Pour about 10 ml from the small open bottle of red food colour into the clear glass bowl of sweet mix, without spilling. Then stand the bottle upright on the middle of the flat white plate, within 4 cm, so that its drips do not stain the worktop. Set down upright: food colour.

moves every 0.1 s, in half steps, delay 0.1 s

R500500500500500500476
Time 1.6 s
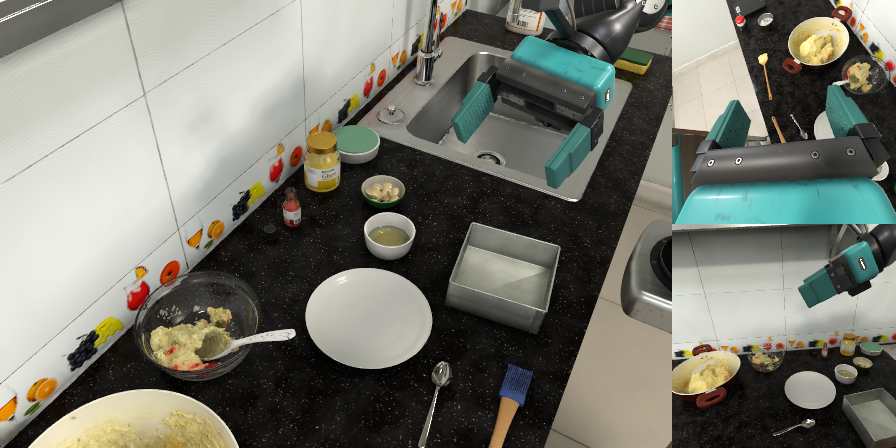C543 R539579368438550440431502573094e627523374

R497506506500502500500
R490518519500506500500
R480536536500514500500
R470552554502520500500
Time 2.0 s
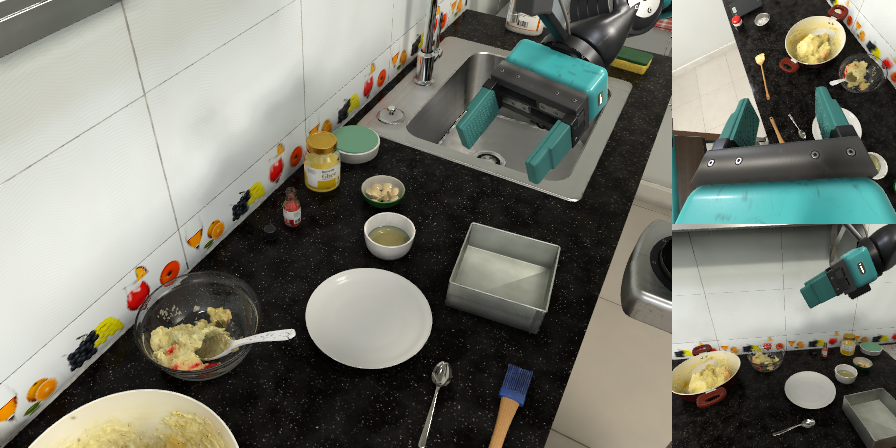C543 R537583372435550443435502576070e624523376

R463564566502524500500
R460572575502526498500
R460574579502526498500
R458574579502528500500
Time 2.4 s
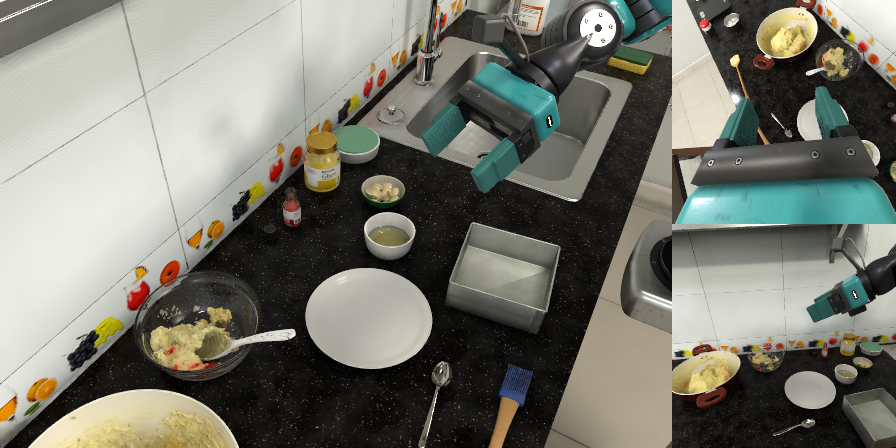C543 R529597386426551455449502586070e613523386

R458574579502528500500
R460572577502528498500
R460574579502528498500
R460574577502528500500
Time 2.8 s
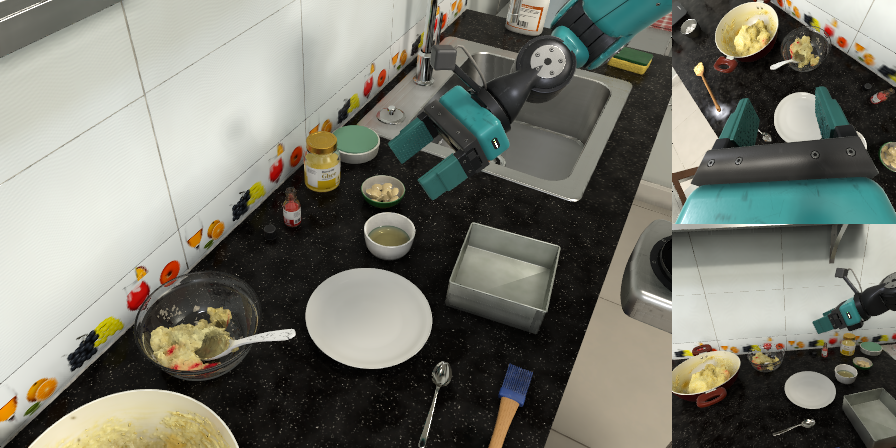C543 R520613403420552471467501594070e599527400

R460572577500526500500
R460572577500526498500
R460572579502528498500
R460574579502528500500
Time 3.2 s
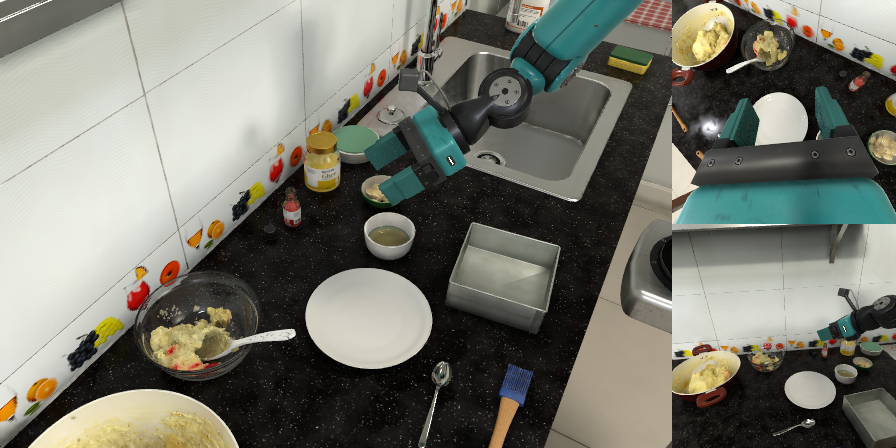C543 R512628419416553487485501599070e586536413

R460572577502528500500
R458574579500528498500
R460572577500528498500
R460572579500528500500
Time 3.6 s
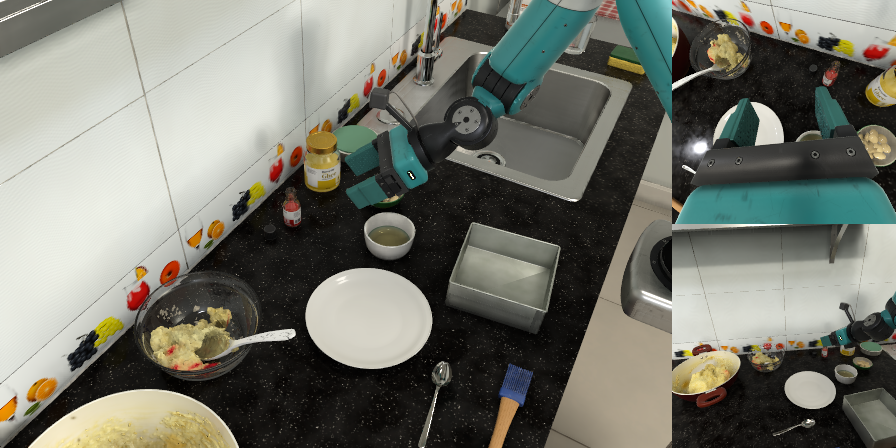C543 R505642433416554502503501600070e577545421

R464566572502526500500
R464566572502526498500
R470552558500522500500
R480534538500514500500
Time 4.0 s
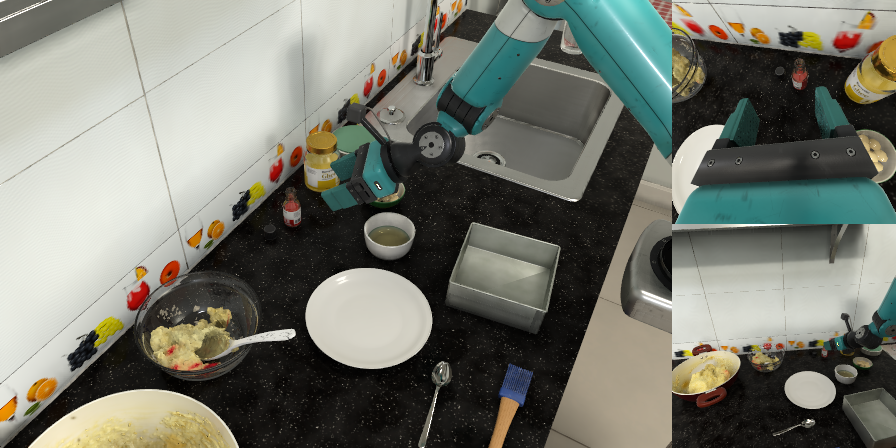C543 R497657450418554518522500598070e565560428

R488518521500508500500
R495506509
R498500502500502500500
hold
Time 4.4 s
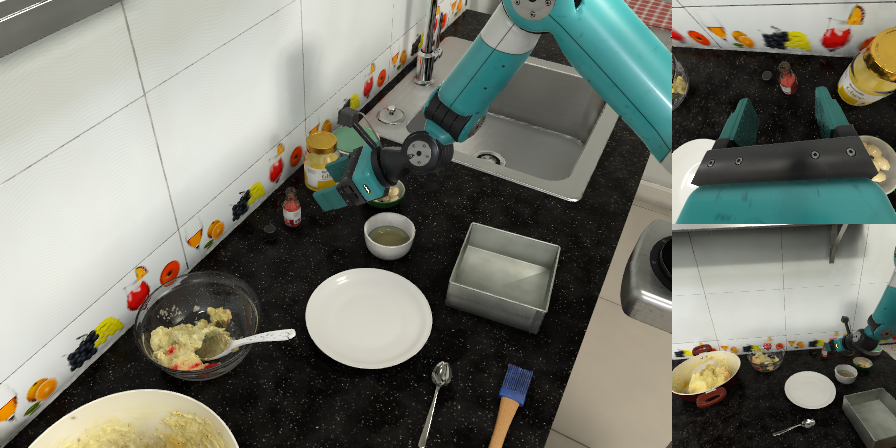C543 R495660453419554521526500597070e564563429

R500500498
R494506501
R483518506500500498500
R467532510
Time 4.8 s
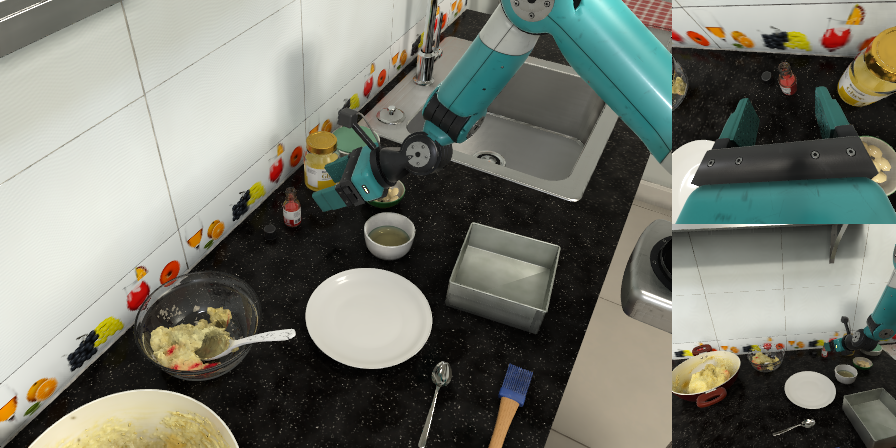C543 R494661453419555522526500597070e563564429

R455542513500500498500
R451546513500500496500
R453544515
R459540512
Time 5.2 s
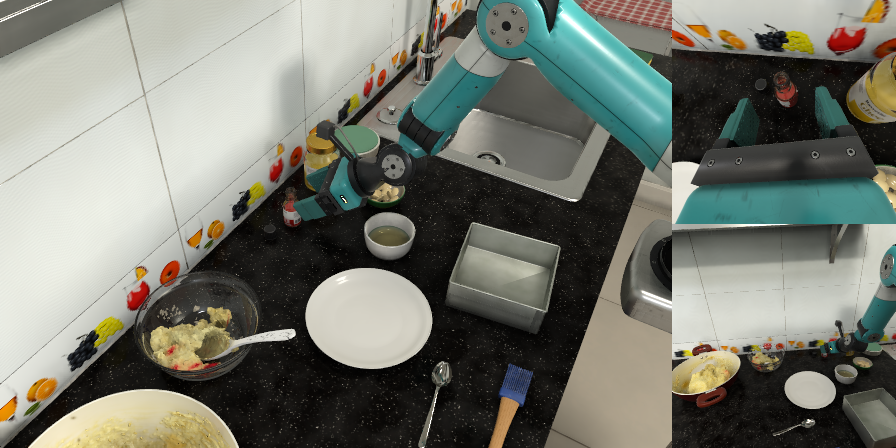C543 R484671456420556521526500597070e556574430

R467536512500502498500
R473528507
R478524504
R486516503
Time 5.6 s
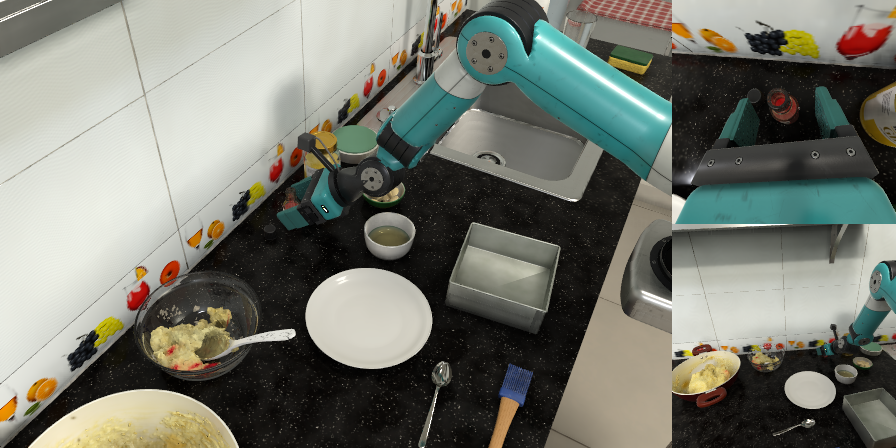C543 R478677458421557522526500596070e552581429

hold
R500500500
R502500502500500500460
R500500500500500500460
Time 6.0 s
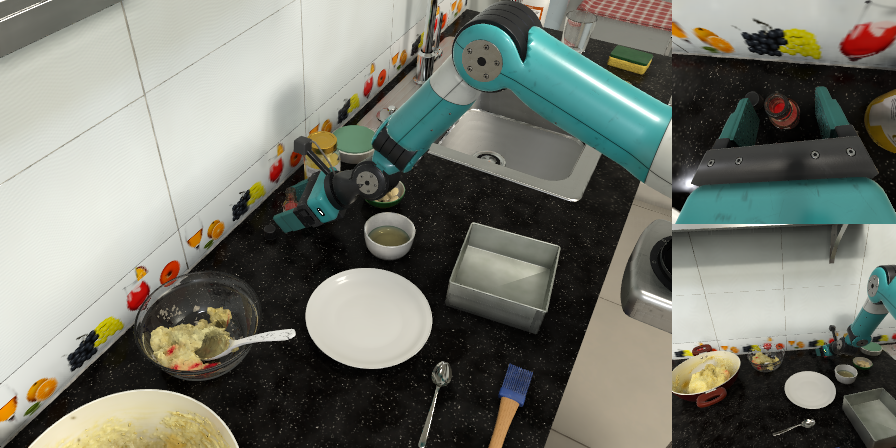C543 R477678458421557522526500596070e552583429

R500500500500500500460
R500500500500500500460
R500500500500500500469
hold
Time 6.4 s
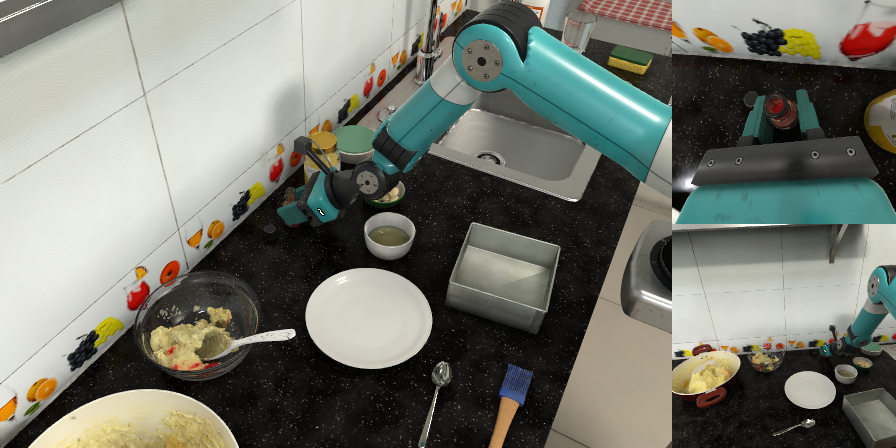C543 R477678458421557522526500596031e552583430

hold
hold
R500482498
R497462492
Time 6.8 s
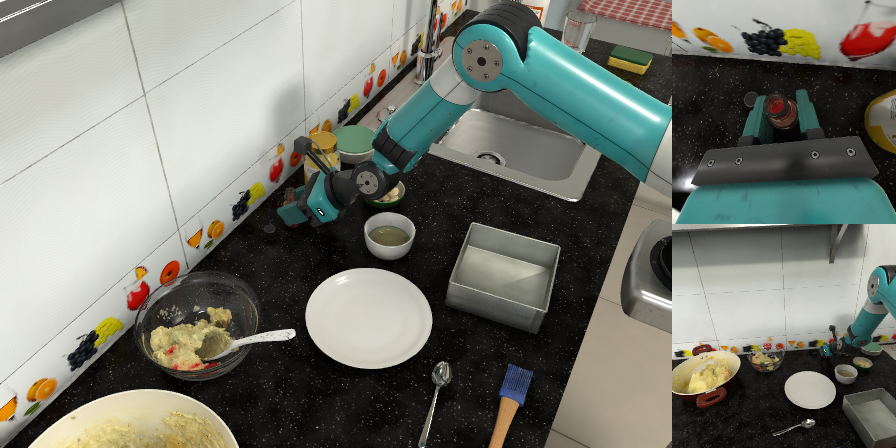C543 R477677458421557522526500596031e552582429

R490436483502498500500
R483422470506496499500
R470418449512490497500
R458432432518486496500
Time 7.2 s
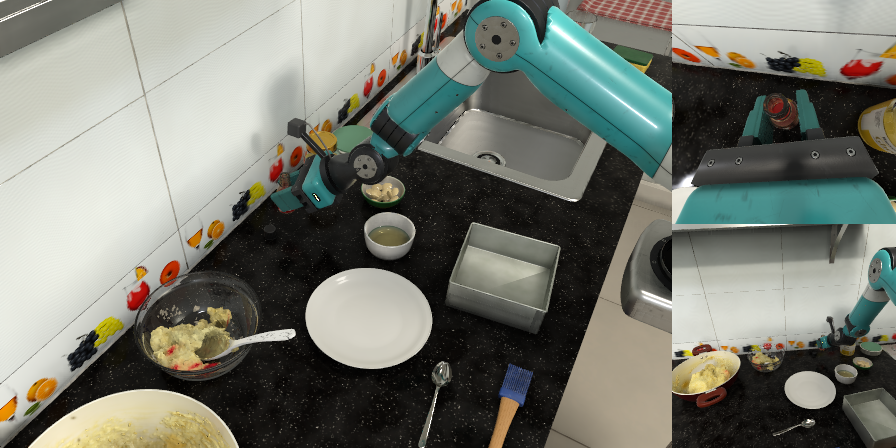C543 R475664453421557522525497597031e553573425

R449452417524482495500
R446472409527480493500
R446486411529480493500
R448492413529480493500
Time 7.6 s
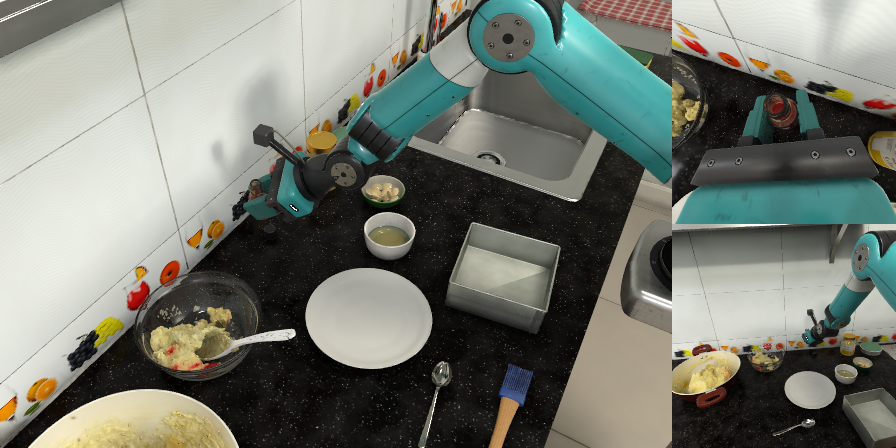C543 R463655434420556521509477597031e549566408

R449498417529478493500
R452500425530478495500
R454502429530478495500
R458506432529478493500
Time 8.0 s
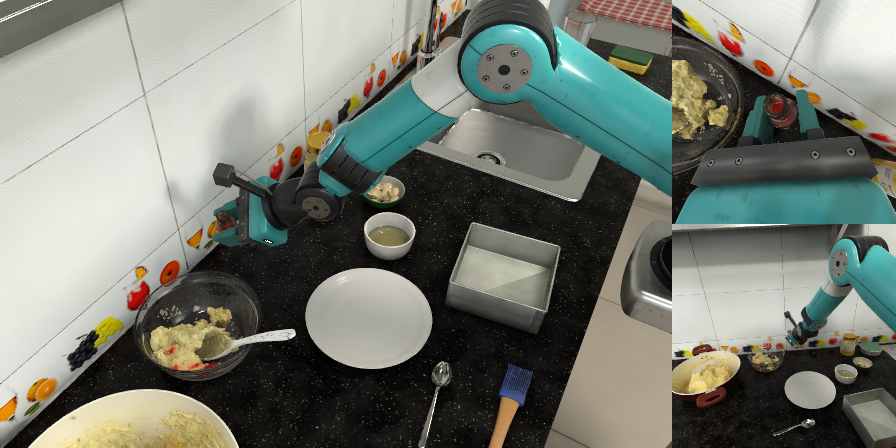C543 R453655417419556520493456590031e543569396

R459508438529480493500
R461506440529480493500
R468506449524484495500
R478504464518488496500
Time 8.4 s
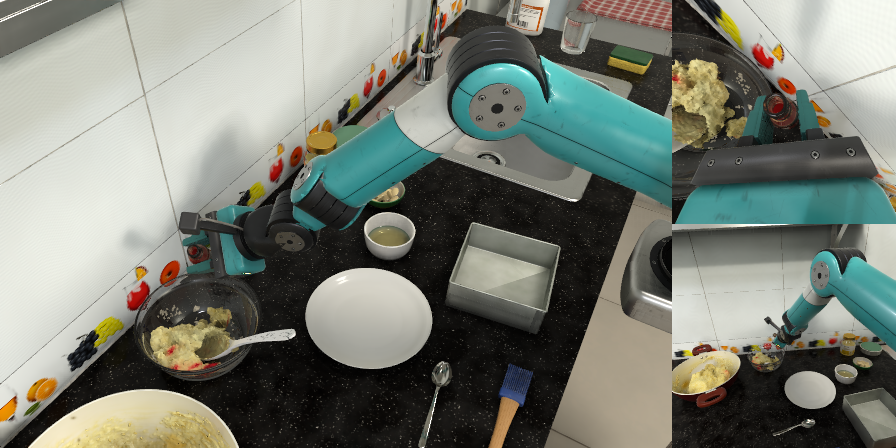C543 R445657406420556520479441578031e540573389

R486502481
hold
hold
hold
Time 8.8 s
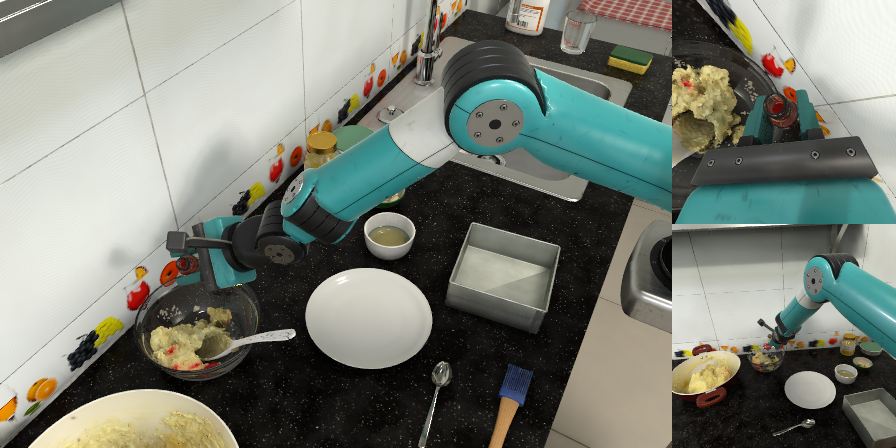C543 R443657403419556521476437574031e539575386

R500502502506494499500
R500502504514490497500
R499502508522486496500
R497502508527482493500
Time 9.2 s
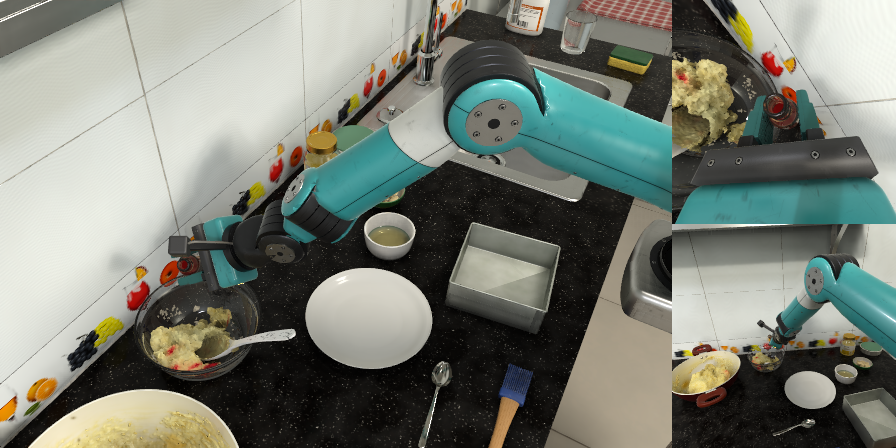C543 R443657403419556520471433569031e539575386

R495504509529480493500
R494502505529480493500
R496502504529478493500
R496502504529478493500
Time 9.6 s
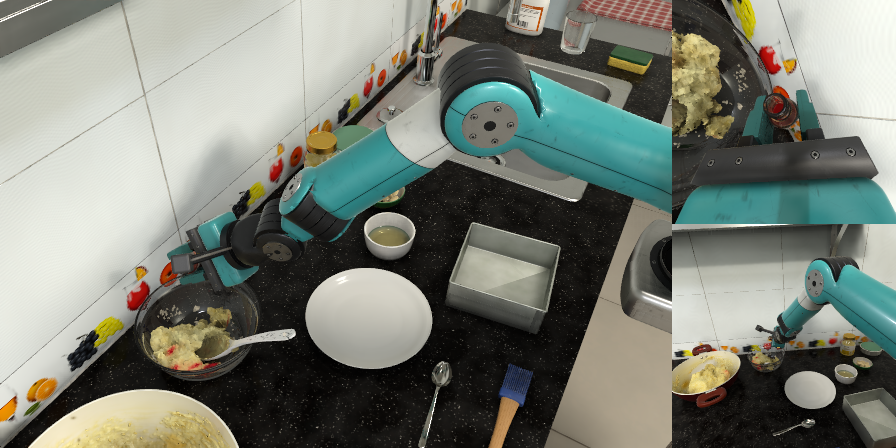C543 R442658405419555520457421545031e538576387

R494502505529480493500
R494500503531480493500
R494500503529480493500
R494502503529480493500
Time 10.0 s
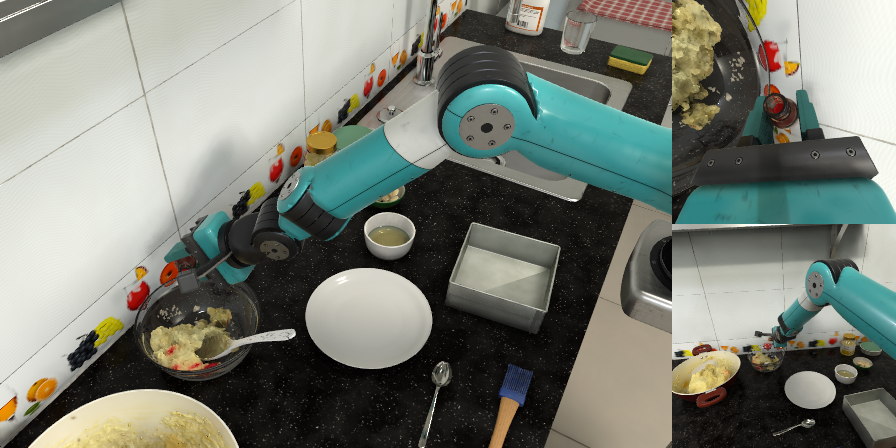C543 R441658406419555520448417520031e538577388

R494502503529480493500
R494500501529480493500
R494500501529480493500
R494502499531480493500
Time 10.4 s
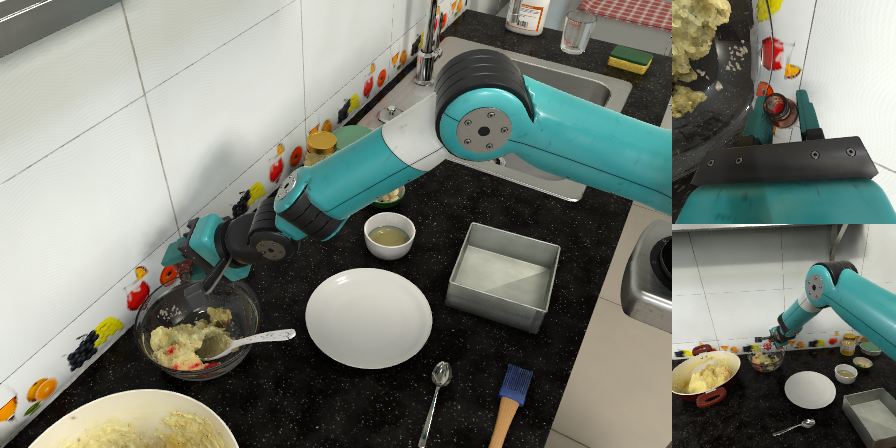C543 R439659406419555520443418494031e537579388

R494500499531480493500
R494500497527480493500
R496500496521484494500
R498500498516488496500
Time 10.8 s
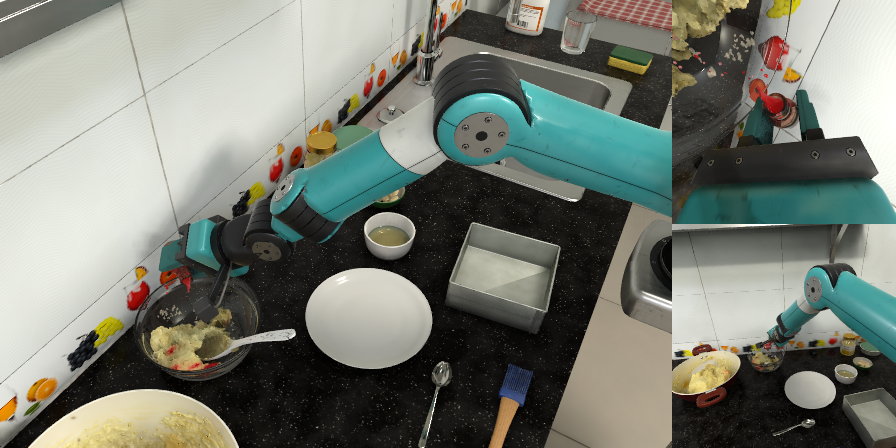C543 R438659406419555520441425470031e537580388

R498498498510494497500
R500500500
R500500500500500500500
hold
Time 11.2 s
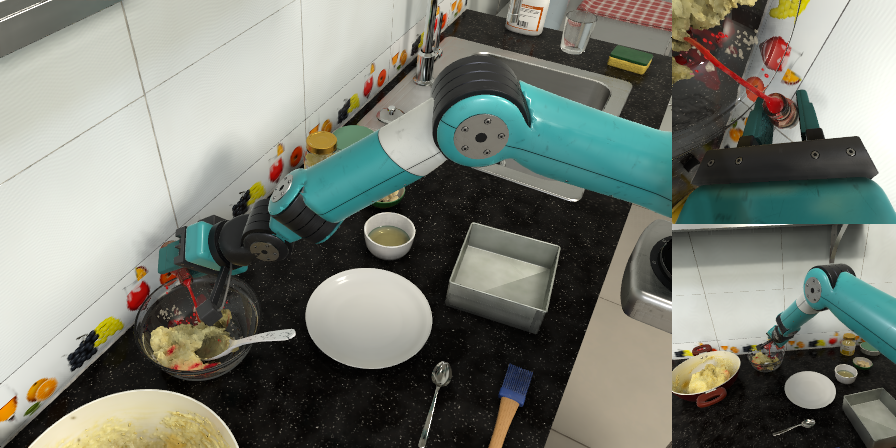C543 R438659406419556521441427465030e537580388

R500500500
hold
hold
hold
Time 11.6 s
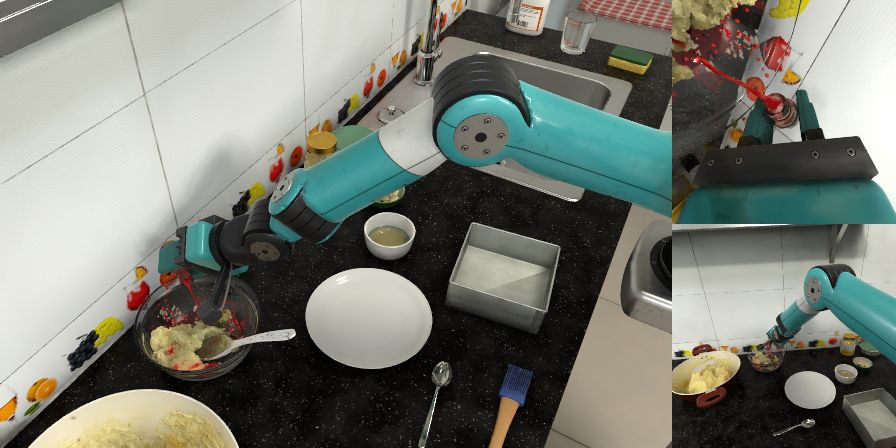C543 R438659406419555520441427466030e537580388

hold
hold
R502500500494504503500
R504500502486510503500
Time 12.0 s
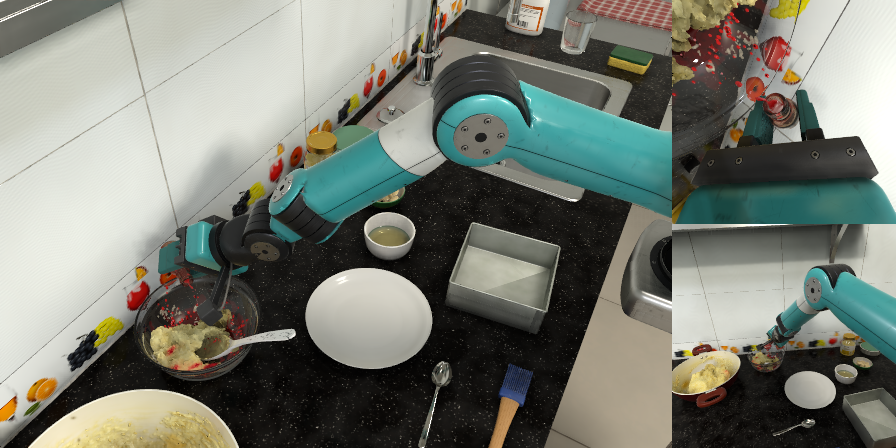C543 R438659406419555520441426467030e537580388

R504498502479516506500
R506498503473518507500
R506498501469520507500
R506498501469520507500
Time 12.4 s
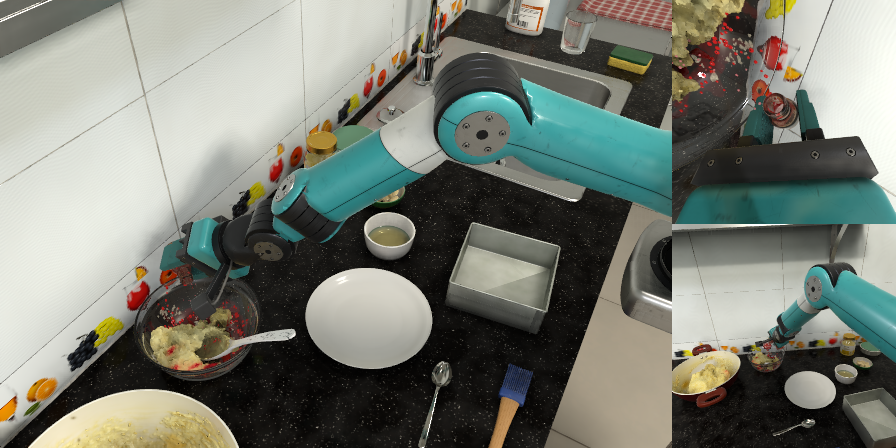C543 R439659406419555520442419489030e537579388

R506498499471522507500
R508498501471522507500
R506498499469520507500
R506498497469520507500
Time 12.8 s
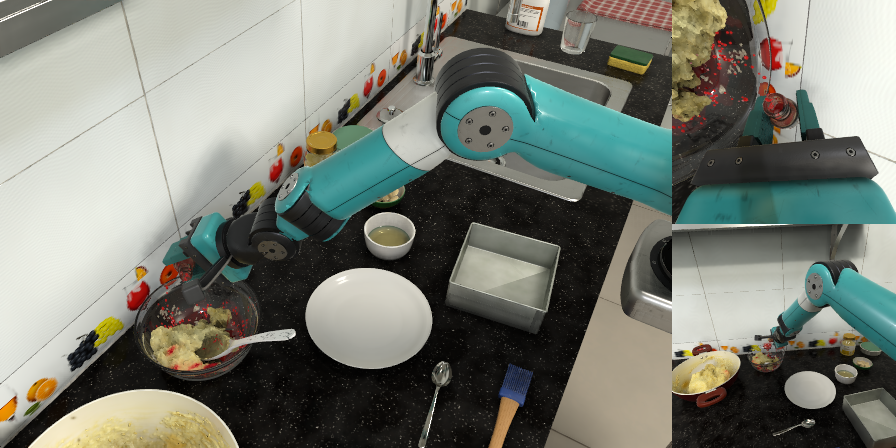C543 R441658406419555520447417516030e538578388

R506498497469522507500
R506498495471520507500
R506498495471520507500
R506496495471520509500
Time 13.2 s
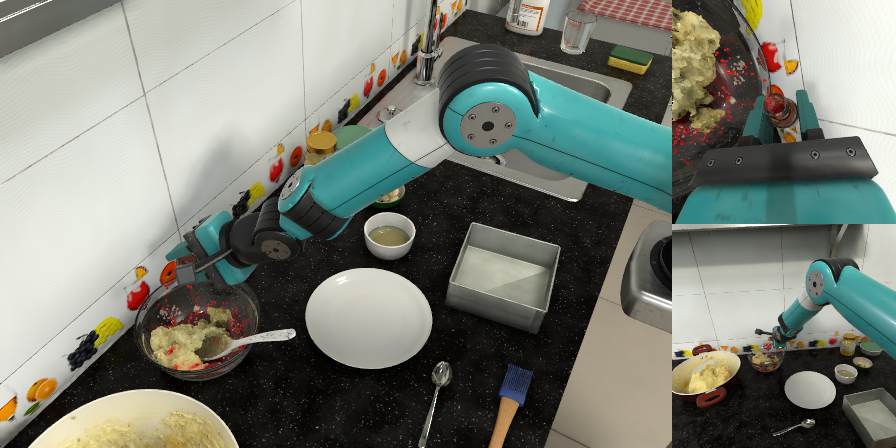C543 R442658405419556520456421542030e538577388

R505494493471522509500
R503494494471520507500
R503494494476516505500
R502496498482512504500
